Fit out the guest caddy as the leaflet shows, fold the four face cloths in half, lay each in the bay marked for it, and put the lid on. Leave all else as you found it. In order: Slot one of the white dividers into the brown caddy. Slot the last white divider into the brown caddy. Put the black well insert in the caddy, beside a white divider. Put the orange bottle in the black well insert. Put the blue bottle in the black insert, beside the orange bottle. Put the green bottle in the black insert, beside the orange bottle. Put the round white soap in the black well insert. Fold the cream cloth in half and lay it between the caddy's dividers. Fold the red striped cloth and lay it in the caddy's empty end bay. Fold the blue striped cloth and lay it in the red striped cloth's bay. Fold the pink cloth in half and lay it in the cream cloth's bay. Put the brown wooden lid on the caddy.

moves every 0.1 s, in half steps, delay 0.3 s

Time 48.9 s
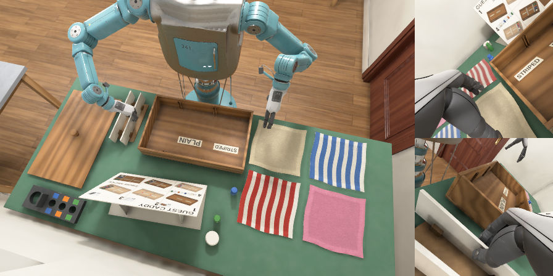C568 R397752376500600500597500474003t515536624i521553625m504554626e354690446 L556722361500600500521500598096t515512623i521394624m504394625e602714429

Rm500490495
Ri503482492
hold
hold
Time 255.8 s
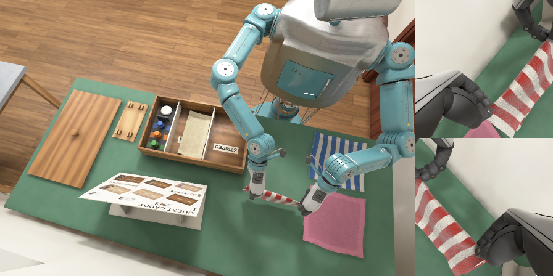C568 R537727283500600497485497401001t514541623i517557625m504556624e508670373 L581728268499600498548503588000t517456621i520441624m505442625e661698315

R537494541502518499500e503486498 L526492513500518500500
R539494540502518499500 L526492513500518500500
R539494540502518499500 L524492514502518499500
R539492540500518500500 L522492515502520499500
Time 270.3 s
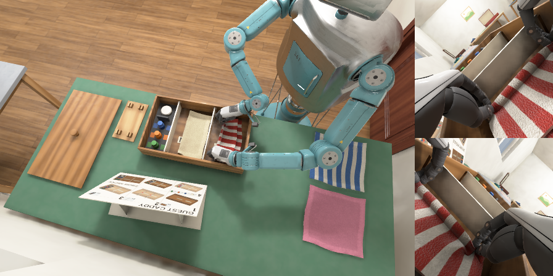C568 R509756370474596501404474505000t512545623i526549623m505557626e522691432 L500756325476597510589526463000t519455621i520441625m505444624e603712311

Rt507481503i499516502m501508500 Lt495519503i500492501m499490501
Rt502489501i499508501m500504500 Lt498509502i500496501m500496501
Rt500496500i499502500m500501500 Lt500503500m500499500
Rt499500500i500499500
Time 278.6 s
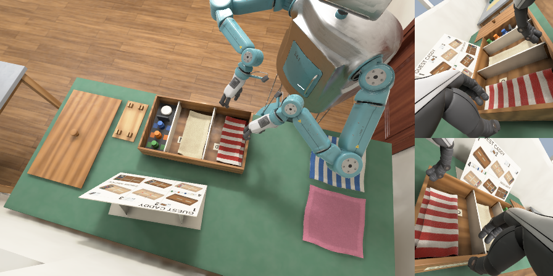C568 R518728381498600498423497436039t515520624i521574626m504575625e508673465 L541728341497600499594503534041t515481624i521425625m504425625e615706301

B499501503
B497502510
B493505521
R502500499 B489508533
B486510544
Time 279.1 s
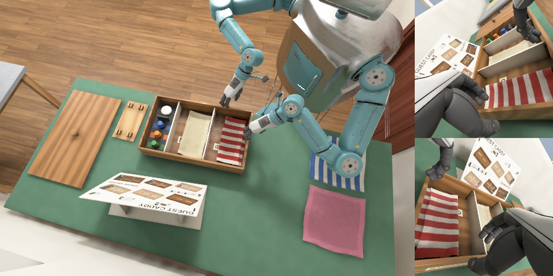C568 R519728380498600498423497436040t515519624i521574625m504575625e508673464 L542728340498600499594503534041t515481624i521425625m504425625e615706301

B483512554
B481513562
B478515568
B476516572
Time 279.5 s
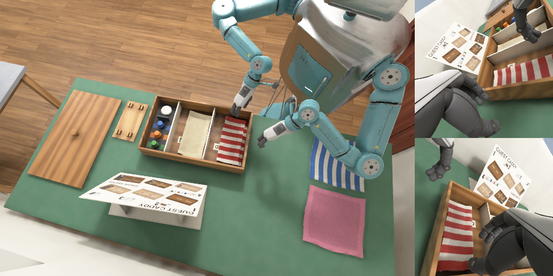C568 R531728368498600498431497428040t515519624i521574625m504575625e510673452 L558728331498600498590503544041t515481624i521425625m504425625e632706300

B475516576
B475516578
B475517578
B476516575
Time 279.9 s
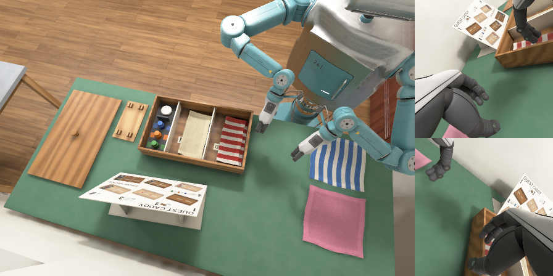C568 R556729348499600498447497415040t515519624i521574625m504575625e518673427 L591728318498600498578503562041t515481624i521425625m504425625e668706303

B477515572
L498500501500500500500 B479514566
B481513559
B484512551
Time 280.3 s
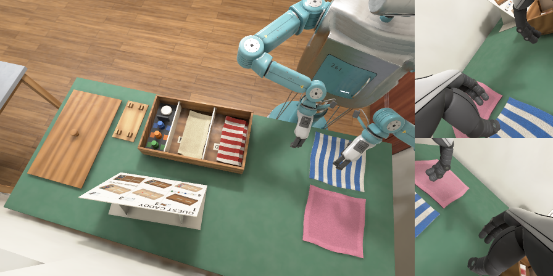C568 R589728333499600498468497405040t515519624i521574625m504575625e533673401 L630728311498600498562503579041t515481624i521425625m504425625e708706315

R498500501500498500500 B487510542
B490507531
R497500499500500500500 B494504520
B498502509
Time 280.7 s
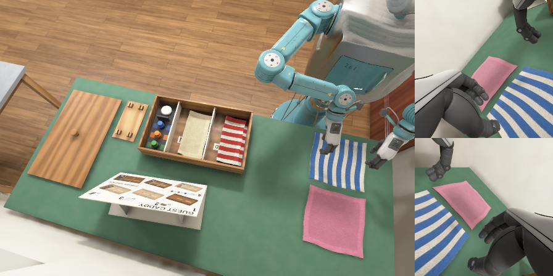C568 R615728327500600497485497401040t515519624i521574625m504575625e549673384 L659728313499600497547503588041t515481624i521425625m504425625e737706331

hold
hold
hold
R501500502
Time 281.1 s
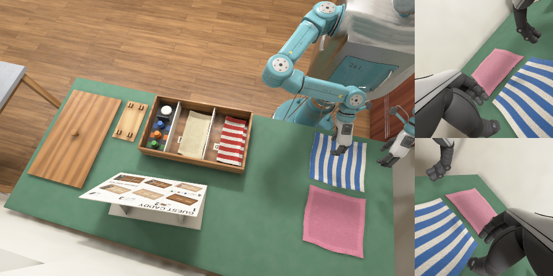C568 R622728326500600497491497400040t515519624i521574625m504575625e556673378 L667728314499600497543503590041t515481624i521425625m504425625e747706338

hold
hold
hold
R498514501 L498514501
R497532499 L497532499
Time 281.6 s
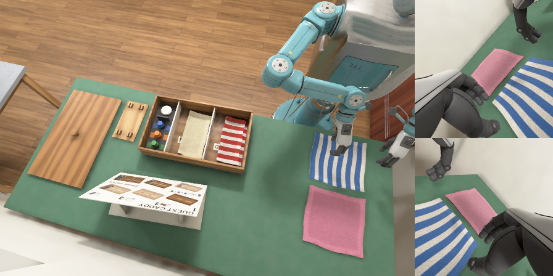C568 R622728326500600497491497400040t515519624i521574625m504575625e556673378 L667728314499600497543503590041t515481624i521425625m504425625e747706338

R496550500 L495552499
R494562501500502500500 L495562499500502500500
R492568502 L493566500
R494566501e503532505 L493564500
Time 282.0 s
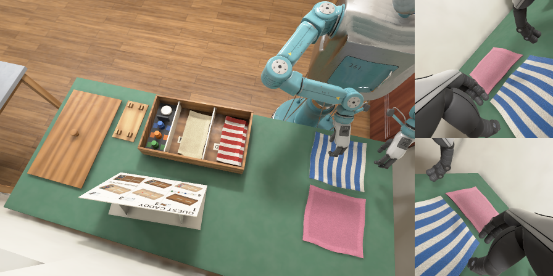C568 R622733326500600497491497400040t515519624i521574625m504575625e556675378 L666733314499600497543503590041t515481624i521425625m504425625e747707339

R496558500e504526502 L496560500
R497550502 L497552499
R498544501 L500544500
R500538500 L500538500
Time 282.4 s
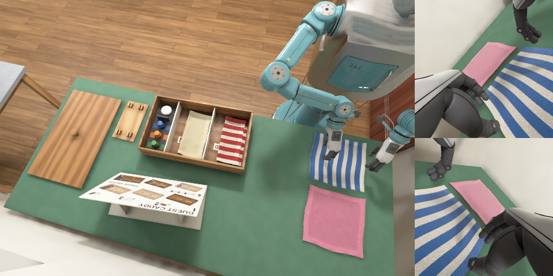C568 R621746326500600498490498401040t515519624i521574625m504575625e556683379 L665746314499600498544503590041t515481624i521425625m504425625e748712343

R500536500 L500536500
R500536500 L500536500
R500532500 L498530501
R500522500 L500522500
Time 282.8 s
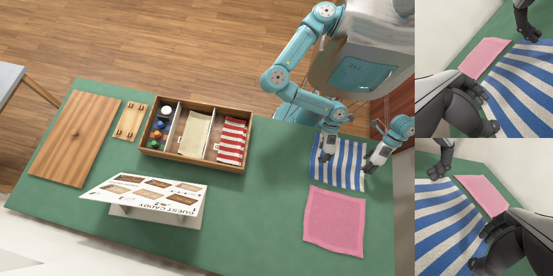C568 R620755327500600498490498401040t515519624i521574625m504575625e557688380 L665755314499600497544503590041t515481624i521425625m504425625e749716346

R500512500 L500510500
L500504500
hold
hold
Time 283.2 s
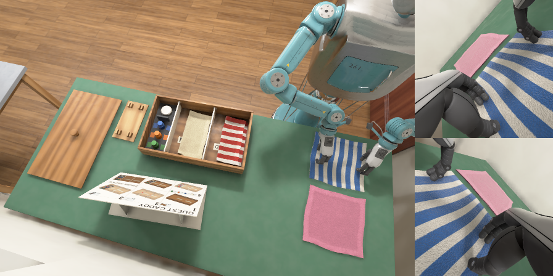C568 R620761327500600498490498401040t515519624i521574625m504575625e558692380 L665761314499600497544503590041t515481624i521425625m504425625e749718348

hold
R500500500
R500502500 L500502500
R500506500 L500504500
R500508500 L500506500
R500506500 L500506500
R500506500 L500506500
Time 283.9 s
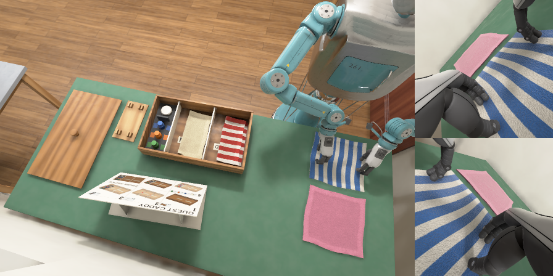C568 R620761326500600497490497401040t515519624i521574625m504575625e558692381 L665761314499600497544503590041t515481624i521425625m504425625e749718348

R500506500 L500506500
L500506500
R500506500 L500506500
hold
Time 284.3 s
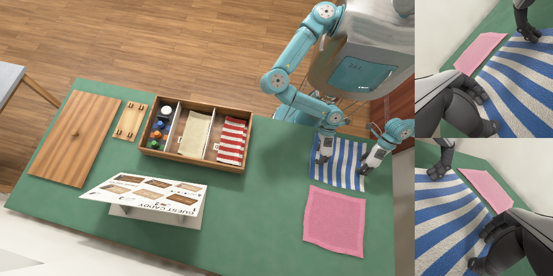C568 R620762326500600497490497401040t515519624i521574625m504575625e558693381 L665762314499600497544503590041t515481624i521425625m504425625e749718348

Rt500501500 Lt500499500i500499500
Rt501510499i500495500m500497500 Lt501490499i500505500m500503500
Rt501518496i499489498m500494498 Lt502479495i500512498m500506498
Rt502525494i499486497m500492498 Lt502472493i500516497m500509498
Rt502526492i499485496m500491498 Lt503472491i500516496m500510497
Rt501515496i500491498 Lt501486496i500509498m500508499
Rt500502500i500497500m500496500 L501504502t500499501i500502500m500505500
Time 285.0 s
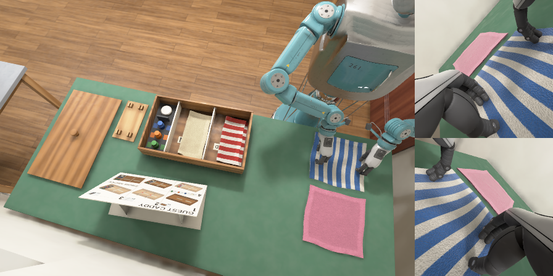C568 R620762327500600498490498401034t515523624i521570625m504572625e558693381 L665762314499600498544503590034t515477624i521429625m504427625e749719349

R501504502t499496503i501501502 Lt499504503i500500501
Rt499493503i500502502m500498501 L500504500t499506503i500500501m500501501
Rt499493503 Lt499507503i500499501
R498506501t499493503i500503501 L500506500t499506502i500498501m500500501
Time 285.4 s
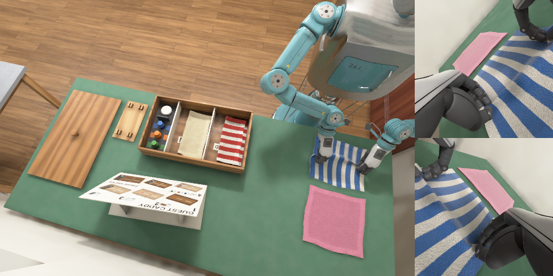C568 R620763326500600497490497401004t517543619i520559622m504565623e558693381 L665763314499600497544503590004t517457619i521439623m504436623e749719349

Rt499494502 Lt499506502m500500501
R499506503i501503501m500499501 Lt499506502i500497501
Rt499492502i501505501m500501501 Lt499509502i500495501m500497501
Rt499489502i500507501m500503501 Lt499512502i500493501m500495501
Rt499488502i500507501m500504500 Lt499513502i500493501m500494501
Rt499488502i500507501 L501506502t499513503i500493502m500494502
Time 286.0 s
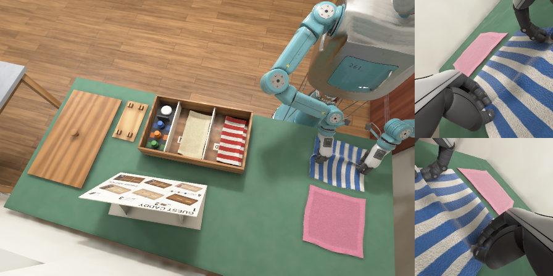C568 R620763326500600497490497401010t516538622i521560624m504564624e558693381 L664763313499600497544503590008t516462622i521440624m504437624e749719349

Rt499487502i500506501m500504501 Lt499513502i500493502m500494502
R500506500t499487502i500506501m500504501 Lt499514502
Rt499486502i500506501 L501506502t499514502i501494501m500495501
R499506503t500496502i500502501m500501501 Lt500511502i501497501m500498501
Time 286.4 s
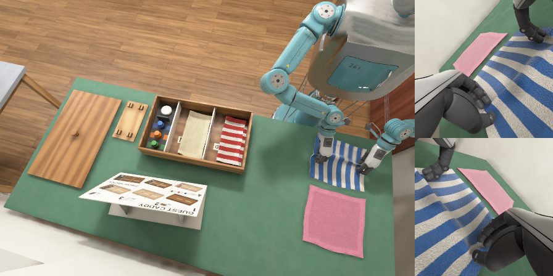C568 R620763326500600497490497401018t515533623i521565624m504566624e558693381 L664763314499600497544503590017t516467623i521435624m504434624e749719349

R499506503t501504500i500497500m500498500 Lt500501501i500501500m500500501
Rt501513497i500491498m500495499 L503506501t501492499i500507499m500503500
Rt502518495i500487497m500493498 Lt502484496i499511497m500505498
Rt502521493i500486496m500492498 Lt503476492i499516495m500509497
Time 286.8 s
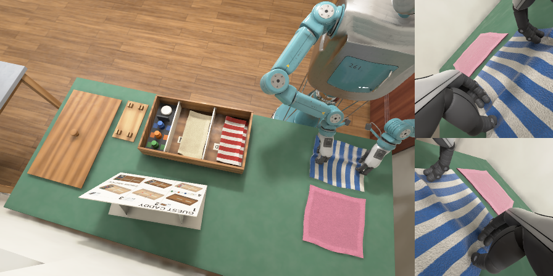C568 R620762326500600497490497401025t515529623i521569625m504569625e559693381 L664762314499600497544503590026t515473624i521432625m504431625e748719349

L500506500m500509497
Rt501513495i499491497m500492498 Lt502483493i500511496m500508498
Rt501512495i499492497m500493498 Lm500507498
Rt501510497i500493498 L501504502t501486495i500510497
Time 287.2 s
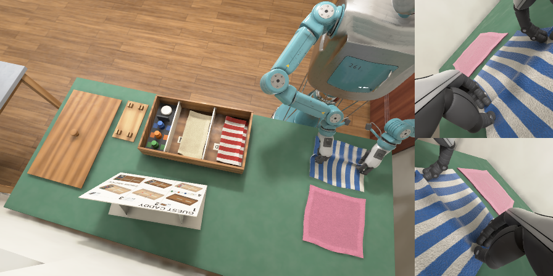C568 R620763326500600497490497401005t516542621i521558623m504565624e558693381 L665763314499600497544503590008t516461621i520442623m504435624e749719349

R498506501t501507498i500494499m500497500 L501506502t501488496i500509497m500504499
Rt500503499i500496499m500498500 Lt500492497i500508498m500503500
Rt500500501i500498500 Lt500496499i500505499m500502500
Rt500501500i500497499 Lt500494498i499507498m500503500
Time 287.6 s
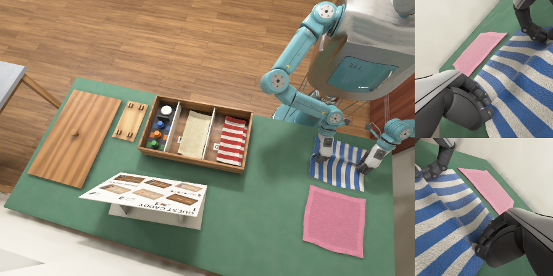C568 R620763326500600497490497401002t516543621i521559624m504561624e558693381 L665763314499600497544503590003t517458621i521442623m504440623e749719349

Rt500502500
Rt500509497i500492498m500495499 Lt501486494i499511496m500505498
Rt502518492i499486495m501492498 Lt502480491i499515494m500507497
Rt502519491i499485494m501491497
Rt502520490i499484493 Lt502480491
R498506501t502521490m500491496 Li500516494m501506499
Lt502480491
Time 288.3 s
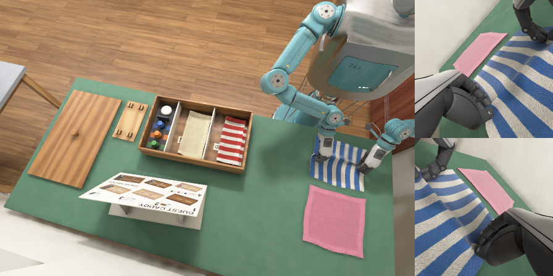C568 R620763326500600497490497401001t516543622i521558624m504560624e558693381 L664763314499600497544503590001t516459622i520442624m504442623e749719349

L502508499502500499500t502479490i500517493m501506498
R498506501 Li500517493m500506497
L501506502t502478490
hold
Lm500506498
Li498518493
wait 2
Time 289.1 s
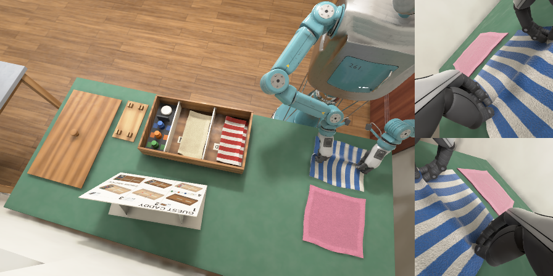C568 R621763326500600497490497401000t516543622i520558624m504559624e558693381 L665763313499600497544503590000t517459622i522442625m504444624e749719349

R498502501 L499504503t501477489m500506497
R498500501 L499502503
R498496501 L498496501
R498490501i500483493 L498492501i497518492
R500486500 L498486501m501506497
R500482500 L500482500
R500482500 L502482499i501519492
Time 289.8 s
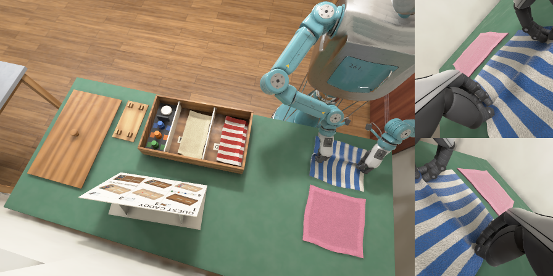C568 R620762326500600497490497401000t516543622i520558624m504559624e558693381 L665762314499600497544503590000t517459622i523443625m504445623e749719349

R500480500t501522490 L500482500
R500476500 L500476500
R500470500 L500470500t501476489
R500464500m501491497 L500464500
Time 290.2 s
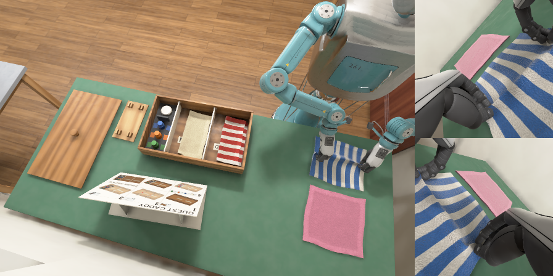C568 R620759327500600497490497401000t518543622i523558625m504558624e558692381 L665759314499600498544503590000t516459622i519442625m504445623e749718348

R499462498t501522489e497474495 L500462500
R499462498i497482492e497472495 L499460498m500506498
R500462500m500491496e497474495 L500462500
R500460500 L500462500m500507497
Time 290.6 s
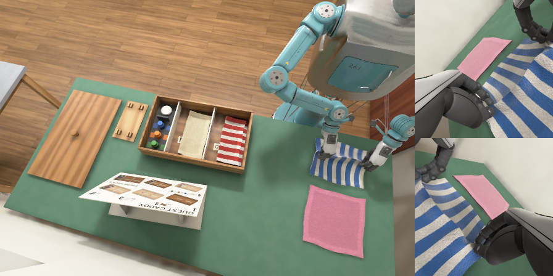C568 R620753327500600497490497401000t518543622i523558625m504558624e557689381 L665753314499600498544503590000t518459623i524443625m504445623e748716346

R500460500 L500460500
R500462500 L500460500
R500460500 L499460498
R502460499 L500462500e495480484
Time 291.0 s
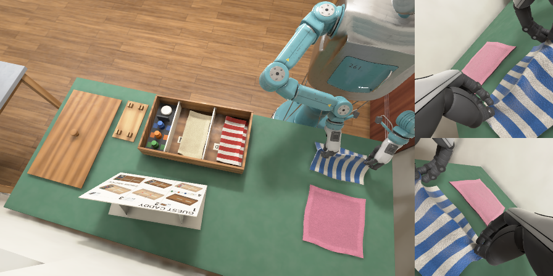C568 R620745326500600497490497401000t516543622i520558625m504558625e556683380 L665745314499600497544503590000t518459623i524443625m504445624e747714344

R500462500 L500462500
R500466500 L500466500
R500470500 L498470501
R500474500 L499474498
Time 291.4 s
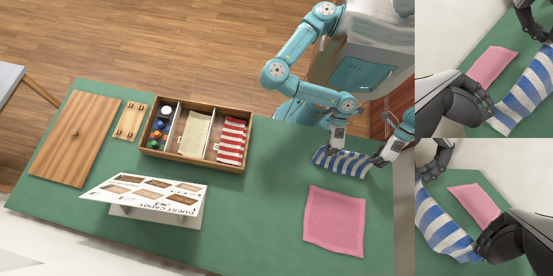C568 R620736326500600497490497401000t516543622i520558625m504558625e555679379 L664737314499600498544503590000t518459623i524443625m504445624e746711341

R500482500 L500482500
R500490500 L500490500
hold
hold
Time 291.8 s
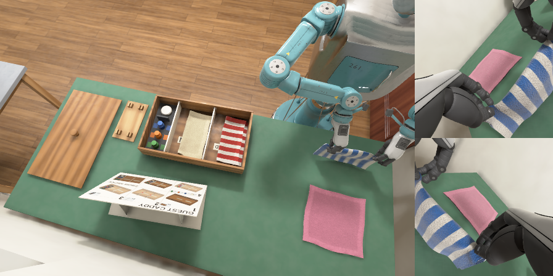C568 R620730326500600497490497401000t516543622i520558625m504558625e554676379 L664730314499600498544503590000t518459623i524443625m504445624e745708338

hold
hold
hold
hold
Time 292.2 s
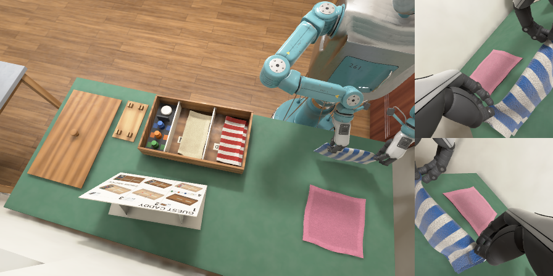C568 R620729327500600497490497401000t516543622i520558625m504558625e554675379 L664729314499600498544503590000t518459623i524443625m504445624e744708338

hold
hold
hold
hold
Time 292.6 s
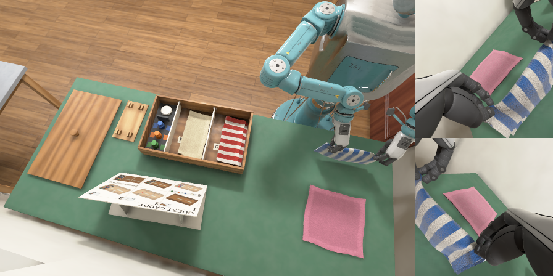C568 R620729326500600497490497401000t516543622i520558625m504558625e554675379 L664729314499600498544503590000t518459623i524443625m504445624e744708338

hold
hold
hold
hold
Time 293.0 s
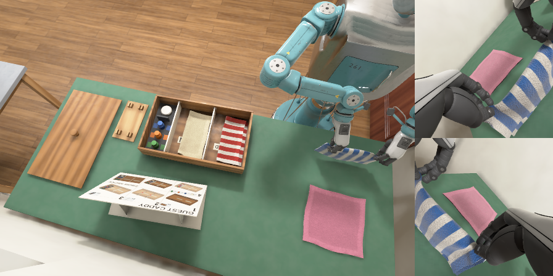C568 R620729326500600497490497401000t516543622i520558625m504558625e554675379 L664729314499600498544503590000t518459623i524443625m504445624e744708338

hold
hold
hold
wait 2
R503498501500504500500 L503498498500504500500
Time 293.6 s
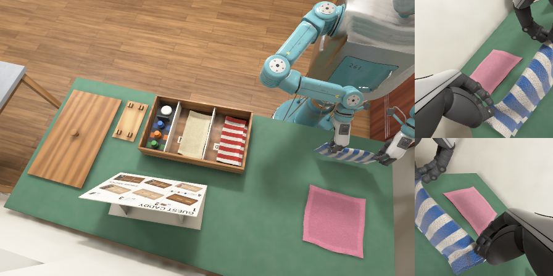C568 R620729326500600497490497401000t516543622i520558625m504558625e554675379 L664729314499600498544503590000t518459623i524443625m504445624e744708338

R509498504500508500500 L506496494500508500500
R515496505500510500500 L509494492500510500500
R518494508500512500500e520494482 L512494489500512500500
R521492509500516500500e526492478 L514492488500514500500
R525492511500518500500 L515492487501518502500
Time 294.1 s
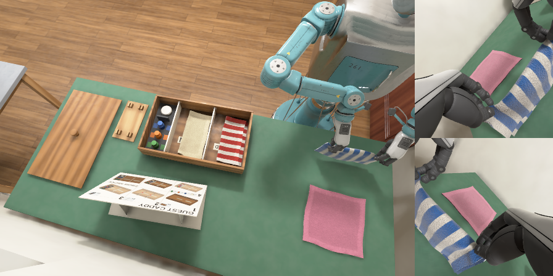C568 R621728327500600497487497401000t516543622i520558625m504558625e555675378 L665729313499600498546502589000t518459623i524443625m504445624e746707338

R528492512500518500500 L517490486501518502500
R529492514500518500500 L515492487500518500500
R529490511501518502500 L514490485500518500500
R529490511501518502500 L514490485500518500500
